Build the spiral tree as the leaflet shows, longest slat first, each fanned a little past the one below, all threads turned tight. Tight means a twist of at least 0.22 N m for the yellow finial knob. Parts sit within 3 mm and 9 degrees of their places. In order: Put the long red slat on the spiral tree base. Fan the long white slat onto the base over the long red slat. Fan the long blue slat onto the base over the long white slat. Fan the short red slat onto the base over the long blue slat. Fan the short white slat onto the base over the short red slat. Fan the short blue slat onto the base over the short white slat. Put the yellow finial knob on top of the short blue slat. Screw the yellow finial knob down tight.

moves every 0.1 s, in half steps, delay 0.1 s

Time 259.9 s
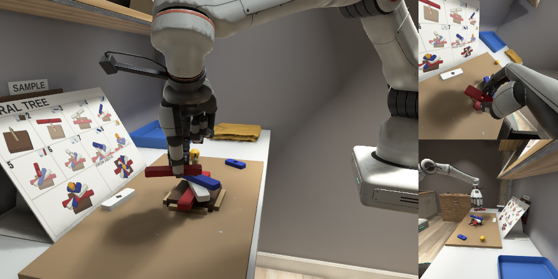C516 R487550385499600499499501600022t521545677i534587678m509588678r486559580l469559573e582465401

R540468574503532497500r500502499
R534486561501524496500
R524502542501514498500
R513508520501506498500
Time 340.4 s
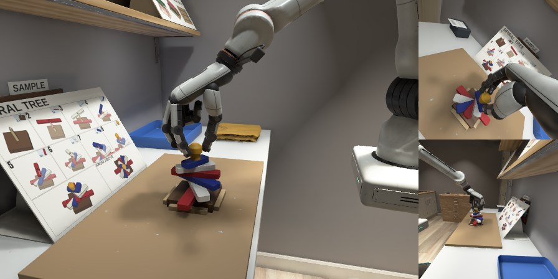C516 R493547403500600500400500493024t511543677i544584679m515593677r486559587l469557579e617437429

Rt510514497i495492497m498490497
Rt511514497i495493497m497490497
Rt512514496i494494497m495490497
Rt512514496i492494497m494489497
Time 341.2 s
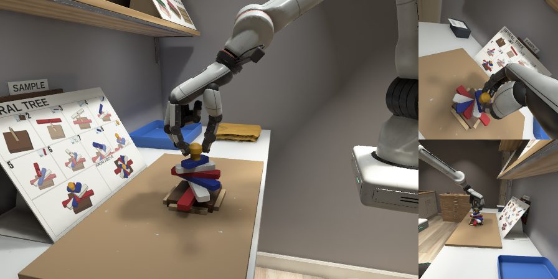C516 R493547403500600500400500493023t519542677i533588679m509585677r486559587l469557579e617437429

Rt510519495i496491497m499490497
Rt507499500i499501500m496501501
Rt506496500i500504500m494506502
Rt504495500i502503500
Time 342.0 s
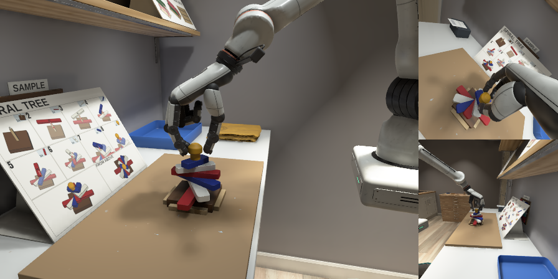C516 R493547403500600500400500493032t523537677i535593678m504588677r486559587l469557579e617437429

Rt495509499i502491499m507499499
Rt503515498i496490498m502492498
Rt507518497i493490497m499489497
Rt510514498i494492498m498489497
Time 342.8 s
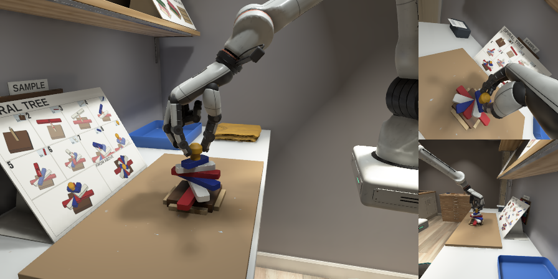C516 R493547403500600500400500493021t513544677i540584679m515589677r486559587l469557579e617437429

Rt514515496i491494497m494488497
Rt515516496i492493497m495488497
Rt514517495i493492497m496488497
Rt513518495i495491497m497490497
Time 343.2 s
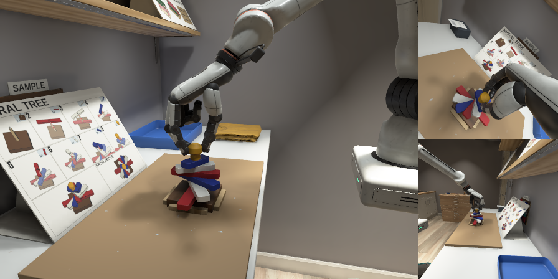C516 R493547403500600500400500493021t519543677i531590679m507581676r486559587l469557579e617437429

Rt507514497m498496500
Rt506504499i499495498m497503502
Rt508495500i500501499m495508503
Rt508493500i501503499m495508501
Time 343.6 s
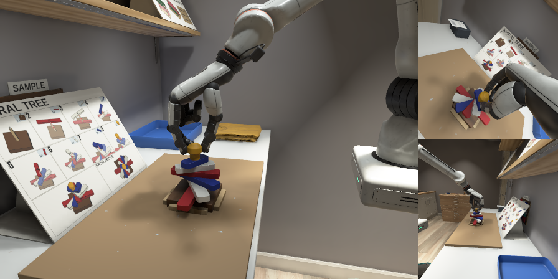C516 R493547403500600500400500493020t523544677i528593679m503577676r486559587l469557579e617437429

Rt503495500i503501500m498507501
Rt496497500i505500500m502506500
Rt493499500i507498500m505506500
Rt493499500i506498500m505505500
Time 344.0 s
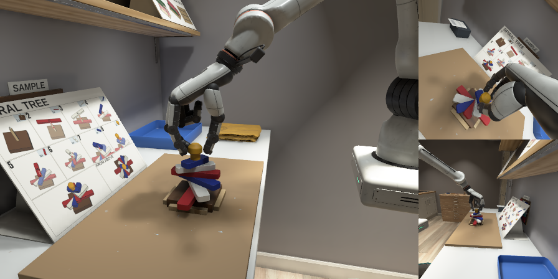C516 R493547403500600500400500493031t526538677i532594678m501586677r486559587l469557579e617437429

Rt501500500i499501500m500501501
Rt499500500i498503500m503506501r500498505l501499503
Rm504506501r500497505l501499506
Rm504506500r500498505l501498504
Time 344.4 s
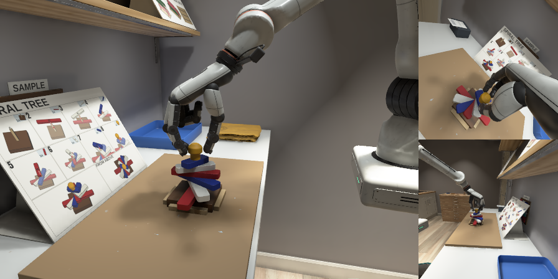C516 R493547403500600500400500493035t523537677i533595678m505592678r486558590l470556581e617437429

Rm502502500r500500503l500500502
R504498501t499504500i500496500m501497500l500500501
Rt499506500i500494500m501495500
Ri500494500
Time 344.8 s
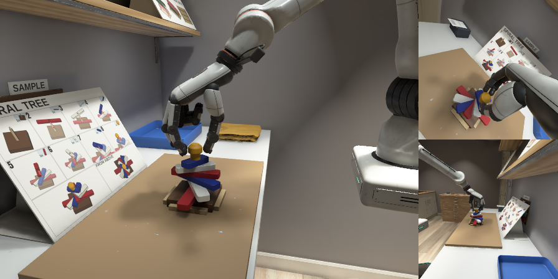C516 R494547403500600500400500493033t521539677i533594678m509594678r486557594l470556584e617437429

Rt500505500i500494500m500495500
Rt500500499i500499499m500495500
Rm500495500
Rt500503499i500496499m500500499
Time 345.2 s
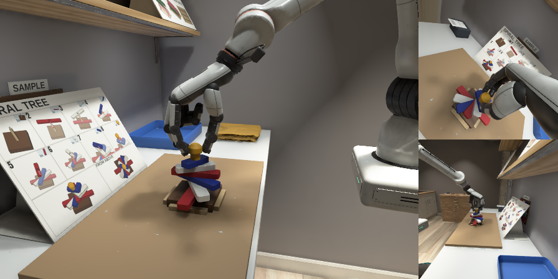C516 R494547403500600500400500493028t521541677i534591678m509588678r486557594l470556585e617437429

Rt502518496i499489498m500495497r500500498l501500498
Rt503529492i498484496m499489495r500500496l501500496
Rt503530491i497484495m499488495r500500496
R502498501r500500496l501501496
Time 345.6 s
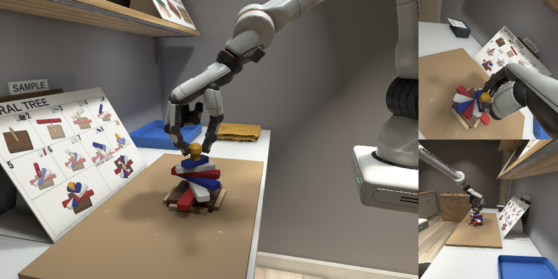C516 R494547403500600500400500493023t521543676i534589678m509586677r486557591l470556582e617437429

R502498501500508500500t503529490i497483494r500500496l501501496
R502498501500518500500t503530490r500500496
R502498501500526500500t504531489i497482494m500489495r500501496l500501497
R504498501500532500500t506534488i497481494m500487495r499501496l500501497
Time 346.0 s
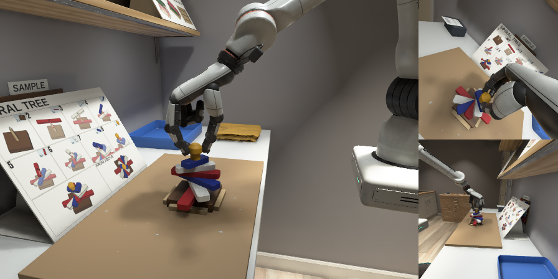C516 R494547403500600500400500502023t519544676i534589678m508587677r487557586l470557578e617437429

R504498501502536501500t507536486i496480493m500485493r499501496l500501497
R504498501502536501500t509539485i496479493m499483493r499501496l500501497
R504498501500536500500
R503498503501536498500t512538485m499482492r500502498l500501498
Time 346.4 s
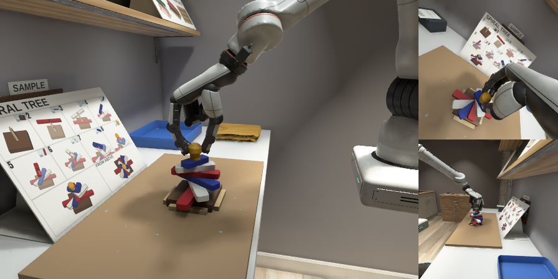C516 R494547403500600499404500528021t516545676i535588678m508587677r486558581l469558574e616438427

R501498503503536499500
R502498501503536499500
R502498501500534500500t514538485i495479492r499502499
R504498501500536500500
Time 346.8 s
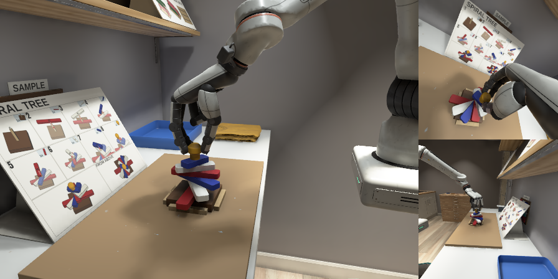C516 R494547403500600500414500552021t516546676i536588678m508587677r486559580l469559572e613439424

R504498501501536498500
R502498501501534498500
R502498501501522498500t515538485
hold
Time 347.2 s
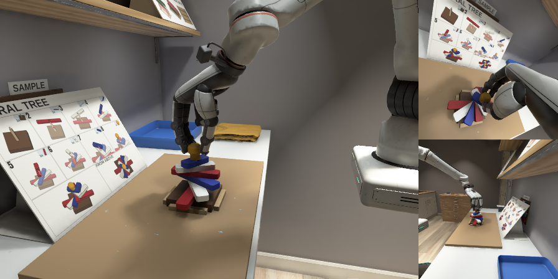C516 R494547403499600499429500571020t515546676i536587678m508587677r485561580l469559572e609441420

hold
Rt513529490i495484494m500487494
Rt505510498i498494499m500495499
Rt500499500i500501500m500501500
Rt500499500
R502498501500502500500t500499500i500502500m500502500
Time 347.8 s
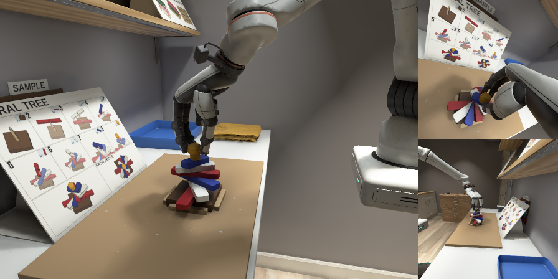C516 R494547403500600500430500571023t515544676i536589679m509587677r485561580l469559572e608441420

R502498501t500499500i500502500m500502500
Rt502495500i500505500m500506500r500499502l500499502
Rt504491500i499508499m500510500r501496504
Rt505493500i498506499m500507500r500498508l501497507
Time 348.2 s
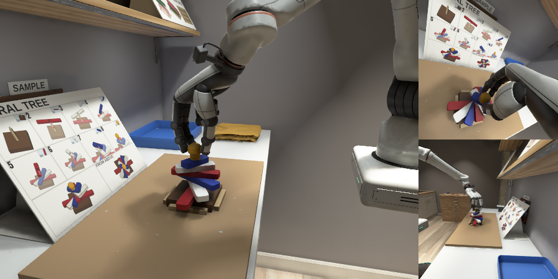C516 R494547403500600500431500572032t516540676i536593678m509592677r486560581l469559573e608441420

Ri498503500r500499506l501499505
R503496503t502498500i499502500m500501500r500500504l502497505
R503484503t501493500i500507500m500507500r500500503l501498504
R502470501t501488500i500512500m500512500r500500503l501498504
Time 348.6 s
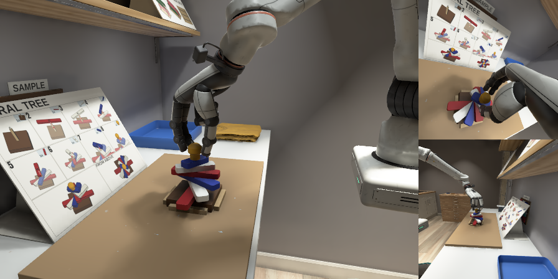C516 R494547403500600500431500572042t520534676i534598678m509598677r486558588l469556579e608441420

R502458501t501488500i500512500m500512500r500500503
R506454500r500500503l500501502
R520442497r500500503
R540434492l500501502
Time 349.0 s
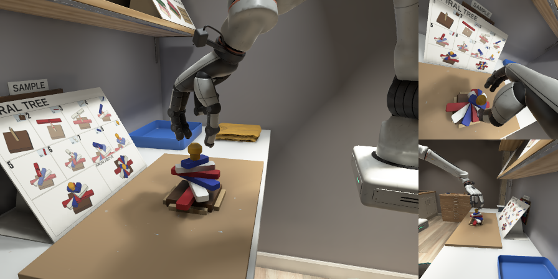C516 R494539403500600500431500572068t521522676i534611678m509611677r486557592l470554583e611440421

R558438489
R568448486
R561462488
R547474491501500498500
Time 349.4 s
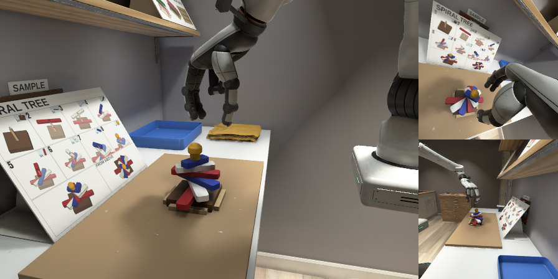C516 R505526400499600500431500572070t521521676i534612678m509612677r486558594l470555585e622436424

R526488495
hold
hold
hold
